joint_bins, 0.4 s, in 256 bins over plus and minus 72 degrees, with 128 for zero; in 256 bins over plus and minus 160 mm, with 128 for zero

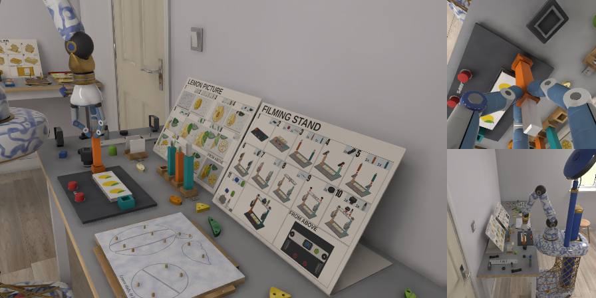R joints -1 15 -27 143 24 23 -49, 329 -112 138, 6 1 -100, 100 4 6, 11, tips 0 -7 145, 15 8 146, -15 7 145. Torso joints 590. Base. Camera 86 -1207 476, 51 79 -33, 85 -53 4

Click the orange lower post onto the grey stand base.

131 131 131 128 133 125 124 0 128 128 128 128 128 128 128 128 128 128 128 128 128
